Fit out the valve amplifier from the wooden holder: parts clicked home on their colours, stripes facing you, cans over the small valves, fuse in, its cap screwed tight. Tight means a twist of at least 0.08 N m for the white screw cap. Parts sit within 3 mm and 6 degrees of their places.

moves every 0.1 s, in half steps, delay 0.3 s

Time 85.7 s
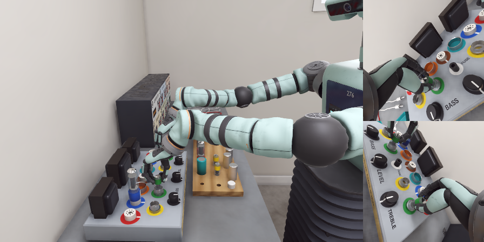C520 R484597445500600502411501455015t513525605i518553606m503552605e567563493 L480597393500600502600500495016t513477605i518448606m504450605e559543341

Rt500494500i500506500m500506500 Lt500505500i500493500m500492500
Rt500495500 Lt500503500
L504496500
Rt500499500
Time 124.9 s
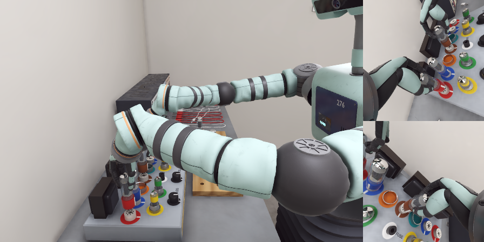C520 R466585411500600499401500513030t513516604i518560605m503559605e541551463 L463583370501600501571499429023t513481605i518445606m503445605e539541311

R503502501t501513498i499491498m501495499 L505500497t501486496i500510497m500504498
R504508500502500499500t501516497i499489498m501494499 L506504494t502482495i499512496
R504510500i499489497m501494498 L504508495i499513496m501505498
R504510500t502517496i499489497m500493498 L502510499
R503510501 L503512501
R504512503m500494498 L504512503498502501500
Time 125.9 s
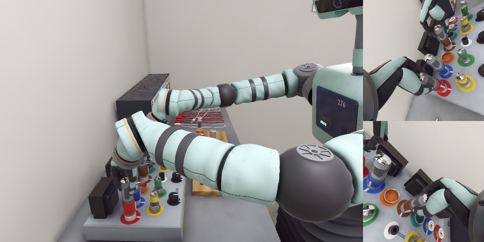C520 R467589411500600499401500513029t514517604i517559605m503558605e541553463 L464587369501600501570500429022t513480604i517445605m504446605e539543310

R501508502t501520495i499487497m501493498 L502508499t502480494i500515495m500506498
R501514502t501527492i499483495m501491497 L502514499t503474491i499519493m500508497
R501520502t501528491 L502520499t503473491
R501526502 L500526500
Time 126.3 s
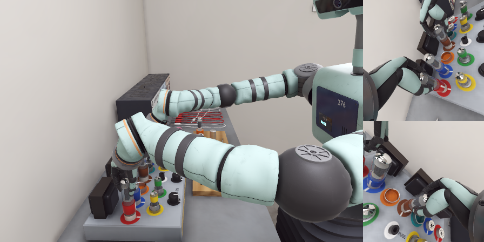C520 R467589411500600499401500513029t514517604i517559605m503558605e541553463 L464587369501600500570500429022t513480604i517445605m504446605e539543311

R499528503 L499528498i500520493
R497526504t502527491i500482495 L497526499t503473490i500519493m500509497
Rm500490497
R499518503 L500518500
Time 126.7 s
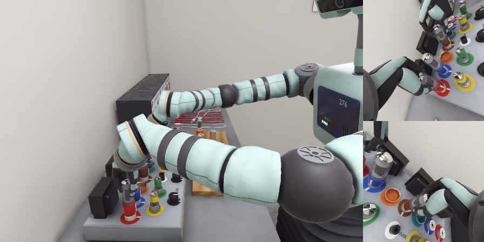C520 R467590411499600499401499513029t513517604i517559605m504558605e542554462 L464588370500600501570500429021t512479604i516445605m503446605e539544311

R499508503 L499508498499500498500
R499500503 L499498498
R499498503 L500498500
L500498500
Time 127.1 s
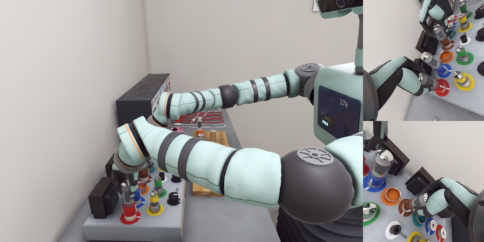C520 R467591411499600499401499513028t513518604i518560605m503559605e542554462 L464589370500600501570500429021t511479604i516446605m502446604e539545311

hold
hold
Rt501514497i500491498m500496499 Lt501485496i501510497m501504498
Rt500499500i500499500m500499500 Lt501500500i500501500m500501500
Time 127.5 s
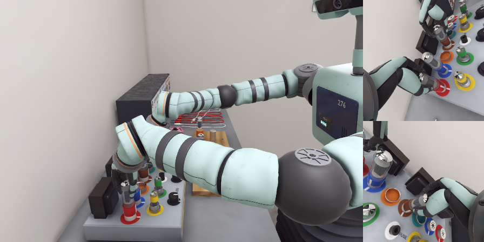C520 R466590411500600499401500513028t513517604i518558605m503558605e542554462 L464589369501600501570500429021t512480604i516446605m502447605e539544311

Ri500501500m500501500 Lt500501500i500499500m500499500
Rt500499500i500502500m500502500 Lt500501500i499498500m500498500
Rt500499500i500502500m500503500 Lt500501500i499498500m500497500
Rt500498500i500503500m500503500 Lt500502500i499497500m500497500
Rt500494500i500507500m500508500 L503498501t500506500i500491500m500492500
Rt499495500 Lt500505500i501493500m500492500
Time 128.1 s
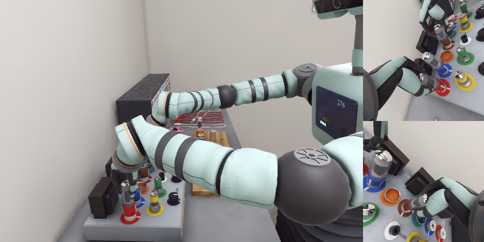C520 R466591411500600499401500513033t513514604i518561605m503560605e542554463 L464589369501600500570500429026t512483604i516444605m503445605e539544311

Rt499498500 Lt500502500m501494500
Rm501502500 Li501499500
R504480503t500501500 L504482503
R503452501 L503456501e497476506
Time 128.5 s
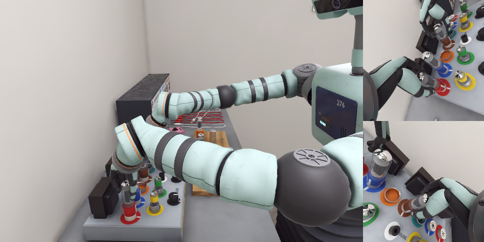C520 R466591411500600499401500513045t513509604i518567605m503567605e542554463 L464589369501600500570500429038t512487604i517436606m502437605e539544310

R510432510i500501500 L508434502500498500500t501504500i501495500m500495500e497462504
R522422527 L519420505500492500500t501505500i501494500m500494500
R537438550 L532436508500482500500i500495500
R552472574500498500500 L546470513500474500500t500502500
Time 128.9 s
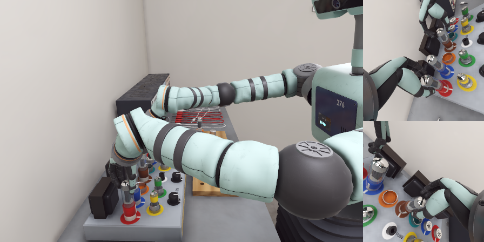C520 R466584412500600499401500513045t513510604i518568605m504568605e541552463 L464583369501600500570500429039t512487604i517436606m503435605e539541310

R561496590 L555496517500468500500
R563504593499498498500e538510602 L559504520500466500500
R563504593501496497500 L560506517499466498500
R563504593 L561504514499466498500
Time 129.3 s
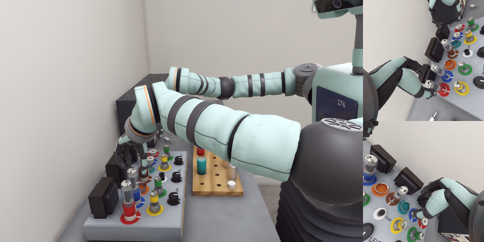C520 R473574421499600499401500512045t513510604i518568605m504568605e543549476 L470573371501600501579500438049t513491605i518430606m503430605e542532306

R563504593501498497500 L561504514500464500500
R564504590501498497500 L559504515500464500500
R564504590502496499500 L559504515500466500500
R562504591 L559506515501466497500
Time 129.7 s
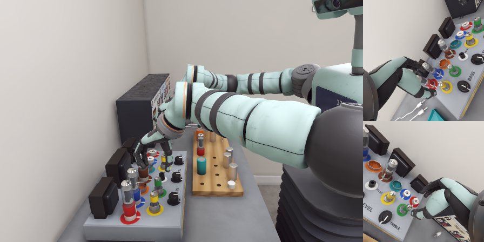C520 R488575444500600499400500510045t513510604i518568605m504568605e553550498 L484574375500600500593500464049t513492605i517430606m503430605e544527302

R562504591501498497500 L559506515501464497500
R563504589501498497500 L558504514500466500500
R555502579 L551502513500470500500
R544500563500498500500 L540502510499476498500
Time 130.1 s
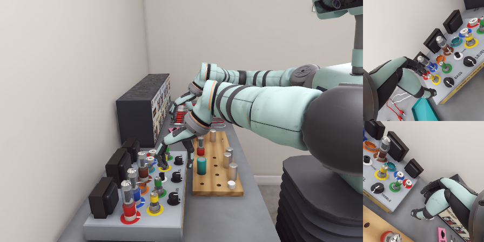C520 R502576464499600500400499508045t513510604i518568605m504568605e570549517 L497576378500600500600500490049t513492605i517430606m503430605e544522304

R529500539 L525502504499484498500
hold
R502498499
R501498497502500499500 L501498497
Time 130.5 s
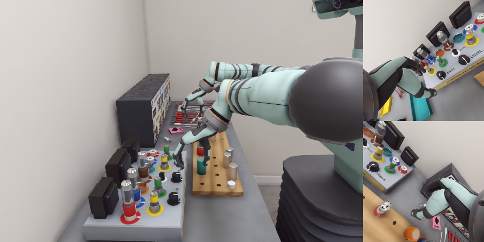C520 R512577481499600500400499506045t513510604i518568605m504568605e590543528 L507577381500600500599500511049t513492605i517430606m503430605e543517310

hold
hold
R503496498
L505496497
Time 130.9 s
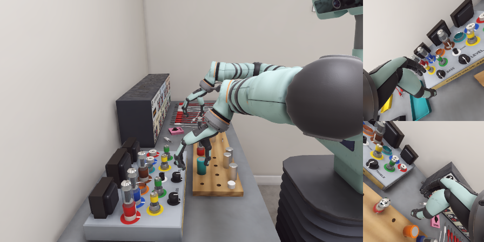C520 R513578481500600500400500506045t513510604i518568605m504568605e593542529 L507578381500600500599500512049t513492605i517430606m503430605e542517312

hold
hold
hold
B500498500
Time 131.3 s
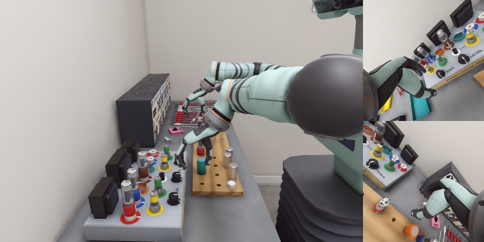C520 R513578482500600500400500506045t513510604i518568605m504568605e593542529 L508577381500600500599500512049t513492605i517430606m503430605e542516311

B499490500
B497479500
B496469500
B495460500
B494451500
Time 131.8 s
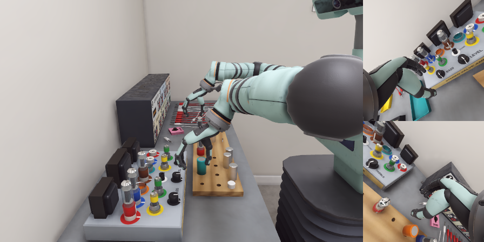C520 R513577482500600501400500506045t513510604i518568605m504568605e593542531 L508577382500600500599500512049t513492605i517430606m503430605e543516313

B492445500
B492440500
B492437500
B492435500
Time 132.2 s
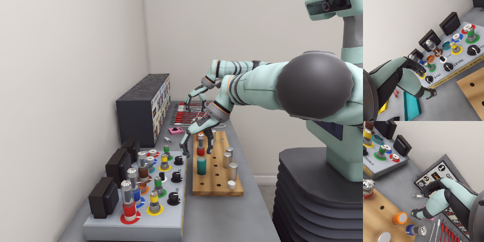C520 R516577500500600500400500506045t513510604i518568605m504568605e596541548 L511577399500600500599500512049t513492605i517430606m503430605e546516330

B491436499
B492438499
B493442500
B493448500
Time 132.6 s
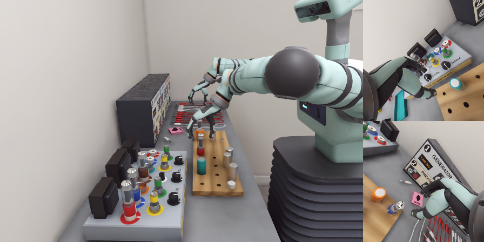C520 R521577528500600500400500506045t513510604i518568605m504568605e601542575 L516577427500600500599500512049t513492605i517430606m503430605e551516358

B494456500
B496465500
B497475500
B498485500
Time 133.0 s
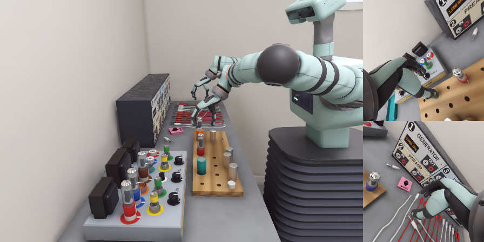C520 R526578554500600500400500506045t513510604i518568605m504568605e606542601 L521577454500600499599500512049t513492605i517430606m503430605e556516383

hold
hold
L500508516 B500500500
L499520544
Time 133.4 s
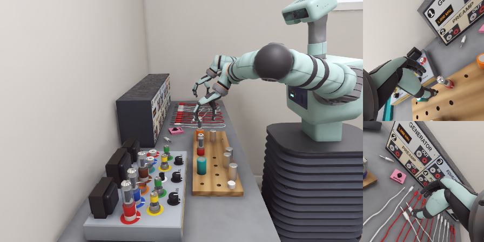C520 R529578566500600500400500506045t513510604i518568605m504568605e608542612 L523577465500600499599500512049t513492605i517430606m503430605e558516395

L498530567
L498538579
L498540579
L496540575
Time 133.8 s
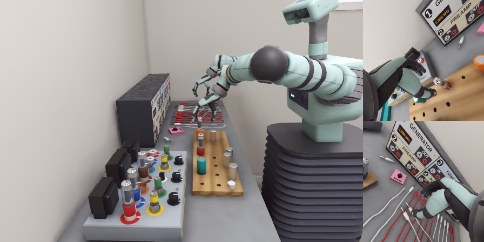C520 R529577565500600500400500506045t513510604i518568605m504568605e608542613 L523580469500600500599500512049t513492605i517430606m503430605e556518400

L495540574
L499538572
L498530558
L500520541
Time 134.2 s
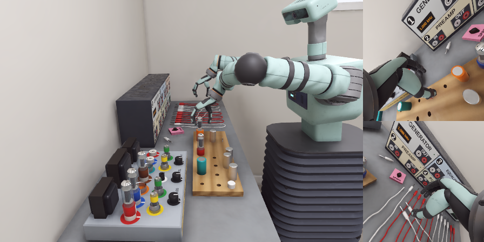C520 R529578566500600500400500506045t513510604i518568605m504568605e608542613 L521589487500600499599500512049t513492605i517430606m503430605e551524418

L502510520
hold
hold
hold
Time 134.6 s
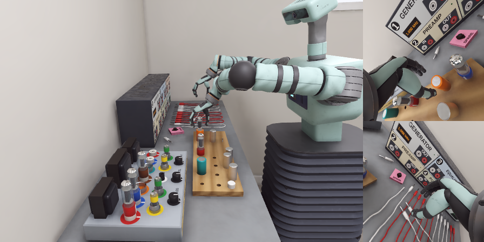C520 R529578566500600500400500506045t513510604i518568605m504568605e608542613 L521596499500600499599500512049t513492605i517430606m503430605e550530432

hold
L502496499
L499496498
hold
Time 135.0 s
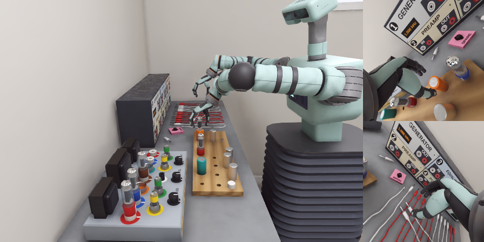C520 R529577566500600500400500506045t513510604i518568605m504568605e608542613 L521597501500600500599500512049t513492605i517430606m503430605e550531432

hold
hold
L503518501
L501542502503500501500
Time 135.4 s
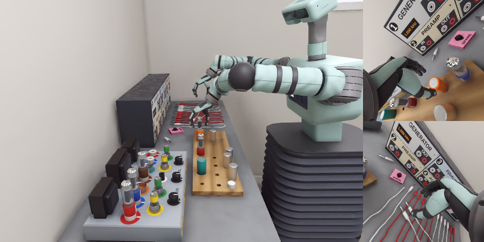C520 R529578566500600500400500506045t513510604i518568605m504568605e608542613 L520597501500600500599500512049t513492605i517430606m503430605e550531432

L501548502
L502540499
L503522496
hold
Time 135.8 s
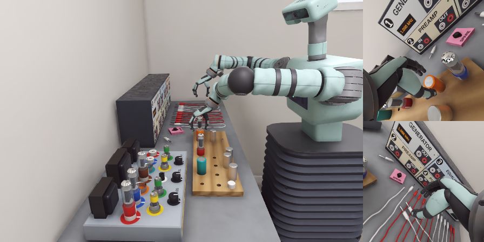C520 R529578566500600500400500506045t513510604i518568605m504568605e608542613 L520603502500600500599500512049t513492605i517430606m503430605e550534433

hold
Lt500497500i500502500m500503500
Lt500495500i500504500m500505500
Lt500495500i500504500
Lt500495500i500505500m500505500
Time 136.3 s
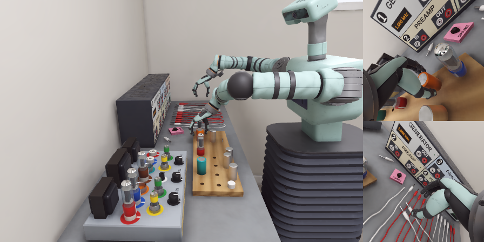C520 R529578566500600500400500506045t513510604i518568605m504568605e608542613 L520608502500600501599500512049t513492605i517430606m503430605e550538434

Lt500496500i500505500m500505500
Lt500496500i500506500m500505500
Lt500496500i500506500m500505500
Lt500501500i500506500m500504500
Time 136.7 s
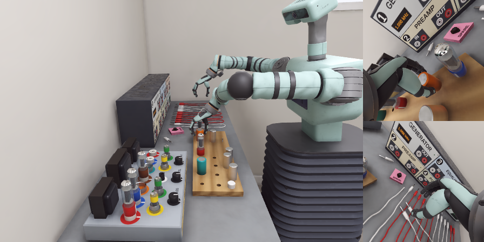C520 R529578566500600500400500506045t513510604i518568605m504568605e608542613 L520608502500600501599500512040t513487605i517434606m503435605e550538434

Li500502500m500504501
Lm500505500
Lm500505500
Lt500498500i500503500m500501500
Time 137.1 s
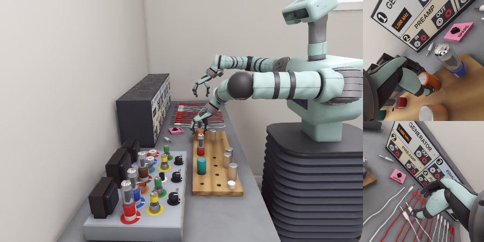C520 R529578566500600500400500506045t513510604i518568605m504568605e608542613 L520608502500600501599500512032t513484605i517440606m503440605e550538434

Lt500493499i500505499m500501499
Lt500489498i500507498m500502498
L503494498t500491499i500505499m500502499
L502476499t500493499i500504499
L502456499t500494499
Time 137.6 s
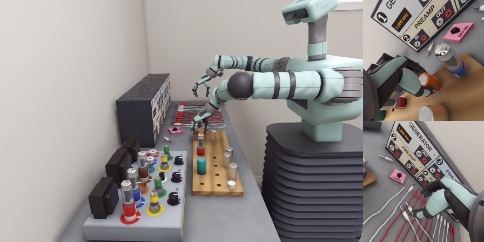C520 R529578566500600500400500506045t513510604i518568605m504568605e608542613 L520608502500600501599500512031t513486605i517442606m503444606e550538434

L503434498
L503418496
L497412481t500492499i500505499
R501498493 L493414463m500503499
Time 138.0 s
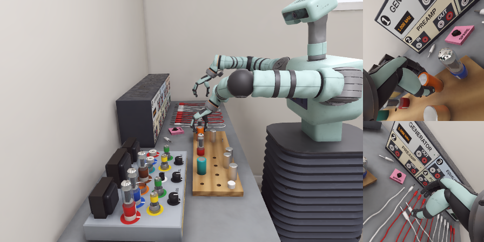C520 R529578566500600500400500506045t513510604i518568605m504568605e608542613 L520603502500600501599500512030t513485604i518442606m503443605e550535433

R499502469500502500500 L487432439t501491499i500506499
R494506439500506500500 L481454417
R488510417500510500500 L477472405
R487514402500510500500 L475482402
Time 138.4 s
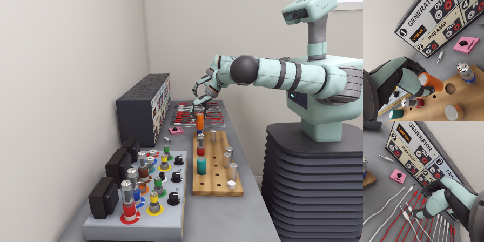C520 R529578565500600500400500506045t513510604i518568605m504568605e608542613 L519585498500600501599500512030t513485604i518443606m503444605e550524427

R487516395500510500500 L478488402
R487516395501512502500 L479492404
R488514397501512502500 L479492404
R489514401500510500500 L481494408
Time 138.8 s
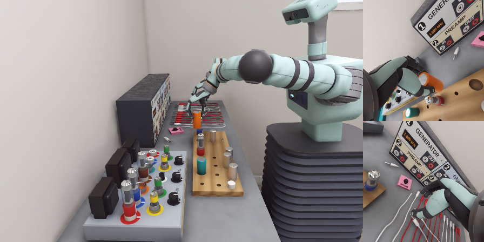C520 R526581549500600500401500512045t513510604i518568605m504568605e593548606 L514579478500600501599500512029t513485604i518443606m503444605e553520408

R492512420500508500500 L483496425
R495506441498506501500 L489496447
R500502470 L494496473498500501500
R502498495 L502496495
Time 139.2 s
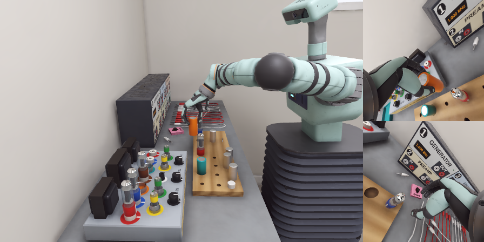C520 R523584529500600501402500520045t513510604i518568605m504568605e575551589 L510578460500600501599500512029t513485604i518443606m503444605e559522390

hold
R504498503500500500500
hold
R502500499
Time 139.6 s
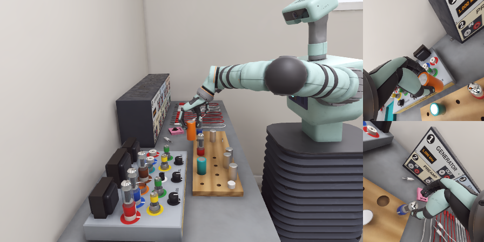C520 R522586518500600501403500524045t513510604i518568605m504568605e570552583 L507578450500600501599500512029t513485604i518443606m503444605e562522384

R498516505 L502496499
R498532513e512536505
R500542509
R502544503
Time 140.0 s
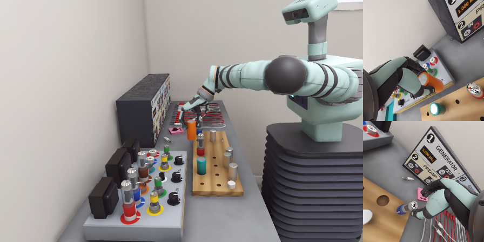C520 R522587518500600501403500524045t513510604i518568605m504568605e570552583 L507578450500600501599500512029t513485604i518443606m503444605e562522385

R503542501
R502536499
R502520499
hold
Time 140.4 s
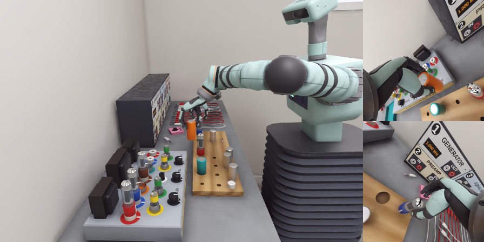C520 R521596520500600501403500524045t513510604i518568605m504568605e572559583 L507578450500600500599500512029t513485604i518443606m503444605e562522385

hold
Rt500503500i500497500m500497500
R503496501t500505500i500495500m500495500
Rt500505500i500495500
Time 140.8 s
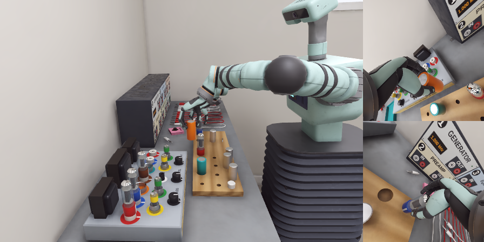C520 R521601520500600501403500523045t513510604i518568605m504568605e573563583 L507578450500600501599500512029t513485604i518443606m503444605e562522385

Rt500505500i500495500m500495500
Rt500504500i500495500m500495500
Rt500504500i500495500m500495500
Rt500504500i500495500m500495500
Rt500504500i500495500m500495500
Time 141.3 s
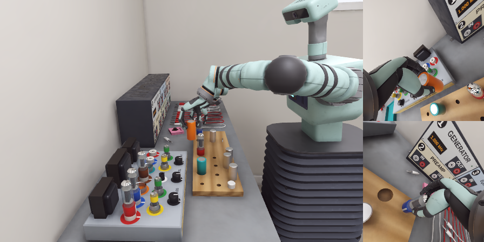C520 R521601520500600501403500524035t513515604i518563605m504563605e573563583 L507578450500600501599500512029t513485604i518443606m503444605e562522385

Rt500504500i500495500m500495500
Rt500501500i500499500m499500500
Rt500505499i500497499m500500499
Rt500510498i500495498m500499499
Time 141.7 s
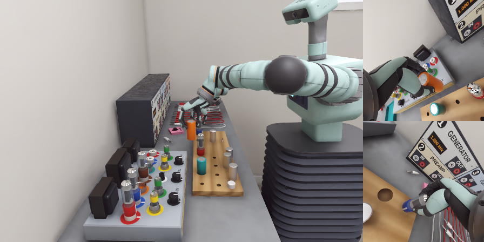C520 R521601520500600501403500524026t513519605i518557606m504557605e573563583 L507578450500600501599500512029t513485604i518443606m503444605e562522385

R503494501m500498499
R503478501t501509498i499494498m500497499
R502458499i499494499
R500440496498494501500
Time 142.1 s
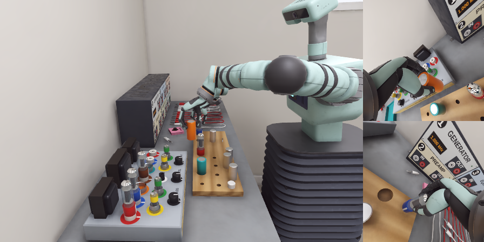C520 R521601520500600501403500524024t513520605i518556605m504556605e573563583 L507578450500600501599500512029t513485604i518443606m503444605e562522385

R497432495500488500500
R491444491500480500500
R485464485500472500500
R482474485500468500500
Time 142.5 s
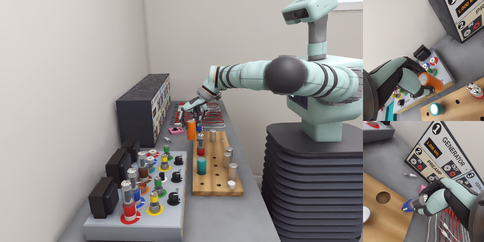C520 R521594519500600500402500522023t513520604i518557605m503556605e572558584 L507578450500600500599500512029t513485604i518443606m503444605e562522385

R482476485500466500500
R482476485499466503500
R484476484499468503500
R485478485500468500500
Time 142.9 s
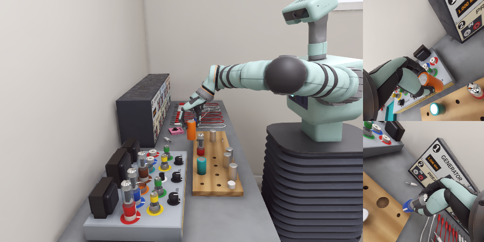C520 R518585517500600500400500502023t513520604i518556606m503556605e571555584 L507578450500600501599500512029t513485604i518443606m503444605e562522385

R485478485500468500500
R487480489498476501500
R493486492498482501500
R498490497
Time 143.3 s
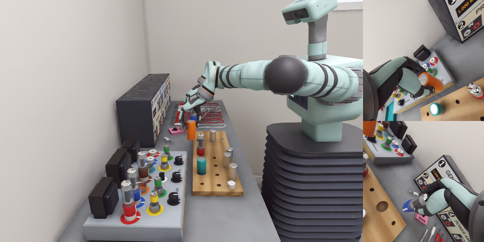C520 R513580513500600500403500477023t513520604i518556606m503556605e570555582 L507578450500600500599500512029t513485604i518443606m503444605e562522385

hold
hold
hold
B501503500
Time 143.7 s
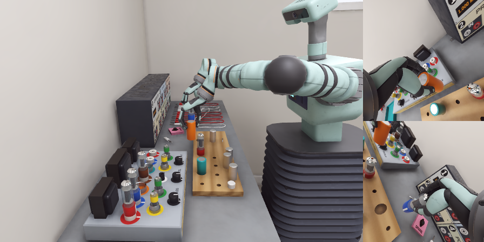C520 R511578511500600500407500463023t513520604i518556606m503556605e569555581 L507578450500600501599500512029t513485604i518443606m503444605e562522385

B502513500
B505526501
B508538501
B510548501
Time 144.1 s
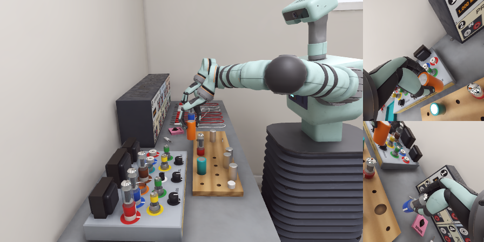C520 R511578511500600499407499463023t513520604i518556606m503556605e569555581 L507577450499600500599501512029t513485604i518443606m503444605e562522384

B511555501
B511558501
B511558501
B511555501
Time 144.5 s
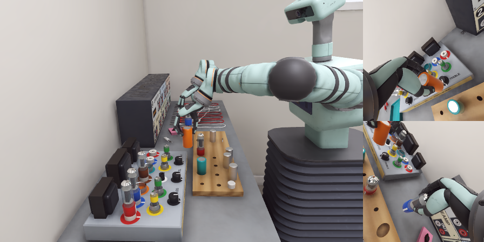C520 R506578492500600499407500463023t513520604i518556606m503556605e565555565 L502578430500600500599500512029t513485604i518443606m503444605e558522368

B509548501
R502498503 B507539501
B506528501
B503514501
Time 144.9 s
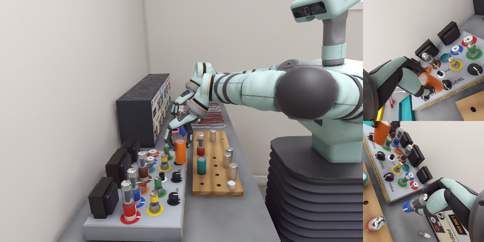C520 R500577466500600500407500463023t513520604i518556606m503556605e558555540 L496578405500600501599500513029t513485604i518443606m503444605e552522343

hold
hold
hold
Lt502491499i499507498m501503499
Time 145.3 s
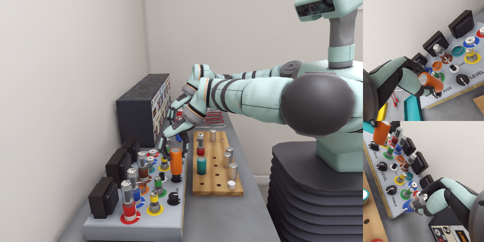C520 R497578455500600500407500463023t513520604i518556606m503556605e555555527 L494578394500600501599500513029t513485604i518443606m503444605e549522331

hold
hold
hold
hold
